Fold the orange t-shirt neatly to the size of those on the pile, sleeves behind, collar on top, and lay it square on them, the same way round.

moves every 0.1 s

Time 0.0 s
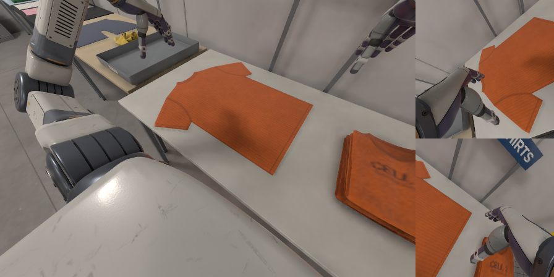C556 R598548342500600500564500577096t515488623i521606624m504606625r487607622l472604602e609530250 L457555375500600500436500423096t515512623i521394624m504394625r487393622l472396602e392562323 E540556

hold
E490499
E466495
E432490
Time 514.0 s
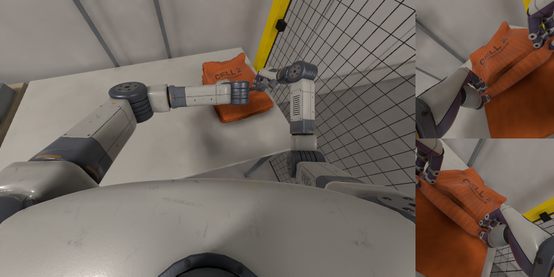C563 R562629384491598516452481586000t517541623i527555625m503557625r487551622l472551610e581618282 L518628367495598519525520405003t515463625i520445626m504446625r487450623l472450609e444581317 E500563

R502499496 L502499496
R502499496 L502500495
R502499495 L502500495
R502500494r500499500 L502500495
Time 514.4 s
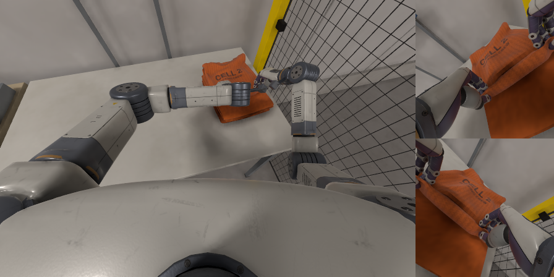C563 R562628382490598517452481586000t517541623i527555625m503557625r487551622l472551610e582619281 L518628365495598519525520405003t515463625i520445626m504446625r487450623l472450609e445581317 E500563

R502500494 L502499495
R503500494 L502499494
R503499494 L502500494
R503499494 L502500494
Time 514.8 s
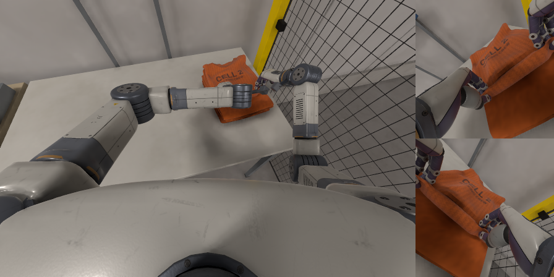C563 R563628379491598517452481586000t517541623i527555625m503556625r487551622l472551610e583619279 L519628363495598519525520405003t515463625i520445626m504446625r487450623l472450609e445581317 E500563

R502500493i492482492 L502500493
R503500493 L502500493
R503500492 L502500492
R503499492t503530484 L502500492
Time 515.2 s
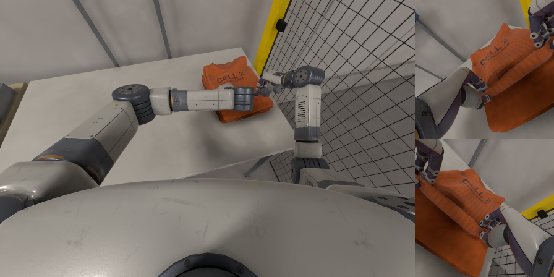C563 R564628376490598517452481586000t517541623i526555626m503556625r487550622l472551610e584620276 L520628360495598519525520405003t515463625i520445626m504446625r487450623l472450609e446582317 E500563

R503500491 L503500492
R504500491 L503500492e503498501
R504500491r500499500 L503500491
R504500491 L503499491
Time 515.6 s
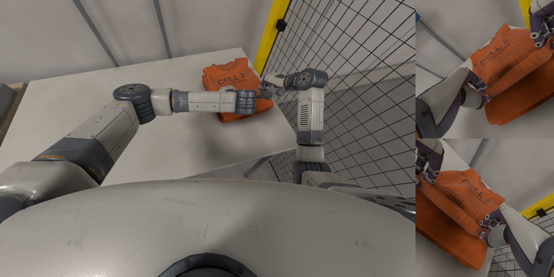C563 R566628373490598517452481586000t517541623i526555626m503556625r487550622l472551610e585621273 L521628356495598519525520405003t515463625i520445626m504446625r487450623l472450609e447582317 E500563

R503500493
L501500498
R500500500
hold
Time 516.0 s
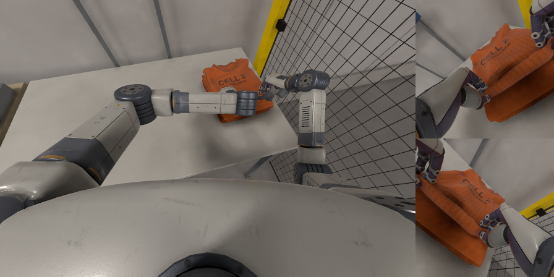C563 R566628372491598516452481586000t517541623i526555626m503556625r487550622l472551610e586622272 L522628355495598519525520405003t515463625i520445626m504446625r487450623l472450609e447582317 E500563

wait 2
Lr501502499
hold
R501500498 L501500497
R502500495 L502499494
R503500492 L503499493
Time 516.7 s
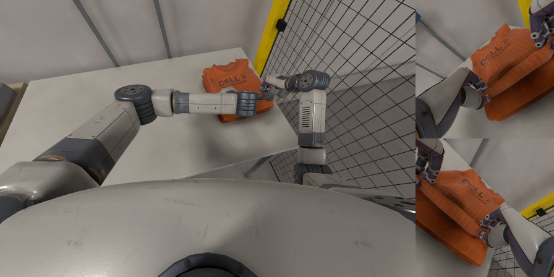C564 R566627371491598516452481586000t517541623i526555626m503556625r487550622l472551610e586622271 L522627354495598519525519405003t515463625i520445626m504446625r487450622l472450609e447582317 E500563

R503499492 L503499493
R502499493 L502500493
R502500494 L502500494
R502500493 L502500494
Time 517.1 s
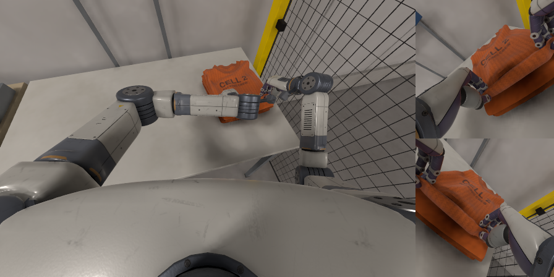C563 R567627368490598517452481586000t517541623i526555626m503556625r487550622l472551610e587623269 L523627352495598519525520405003t515463625i520445626m504446625r487450622l472450609e448583316 E500563

R502500493501500500500 L502500494
R503500494 L502500494
R503500495 L502500494
R502500495 L502500495
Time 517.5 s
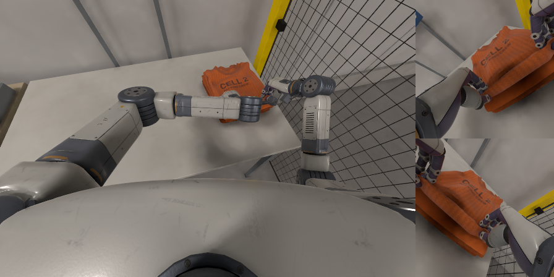C563 R568627366490598518452480586000t517541623i526555626m503556625r487550622l472551610e588623266 L524627349495598519525520405003t515463625i520445626m504446625r487450622l472450609e449584316 E500563

R501501495 L502501495
R502501495 L502501495
R502501495 L502502495
R502502496 L502502496
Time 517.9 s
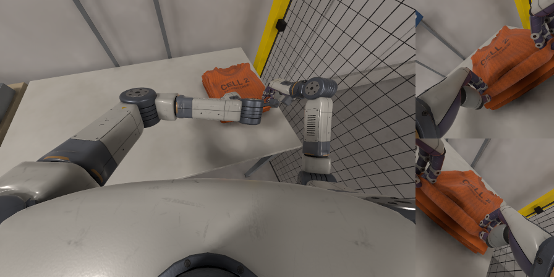C563 R569628364490598518452480586000t517541623i526555626m503556625r487550622l472551610e588624264 L525628347495598519525520405003t515463625i520445626m504446625r487450622l472450609e450584316 E500563

R501502496 L501502496
R501502497 L501501497
hold
hold
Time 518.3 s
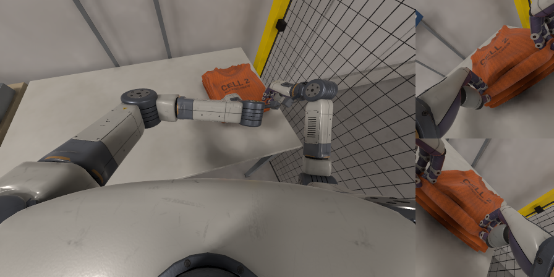C563 R569628363490598518452480586000t517541623i526555626m503556625r487550622l472551610e589624263 L525628346495598519525520405003t515463625i520445626m504446625r487450622l472450609e450585315 E500563

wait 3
R500500500
hold
R500500499t502523489i494486494m501494497r500503500l499504500 L500500499t504470487i499516493m500505497r500498500l499496501
R501500498t500501498i495500498m501506500r500514501l498513501 L500501498t501493496i501498498m500492499r500489500l498485502
R502500497t499480502i496517500m501512500r500524500l499522501 L501501497t500516500i501484500m500482500r499477501l499478501
R502500496t499474502i498519500m501518501l501523500 L501500496t500522500i502480499m500479500r500475500l501478499
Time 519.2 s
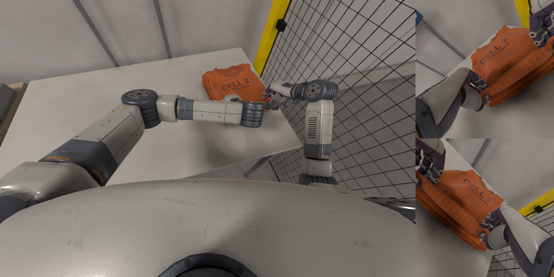C563 R570628362490598518452480586017t516532624i522565625m504565625r487568623l470568611e589624263 L525628346495598519525519405019t515469624i521436626m504434625r486434623l470433611e450585315 E500563

R501500496t499473501i498521499m501517500r501510499l502515499 L502499496t500524500i501480499m500484500r501484499
R501500497t500488500i499510500m500510500r501507499l502508498 L501500497t500511500i500490499m500492500r501492498l502492499
R501500497t500497500i499503500l501503499 L501500497t500502500i500497500m500498500l501495499
R501500497t500502500r500504500 L501500497500501501500r500499500
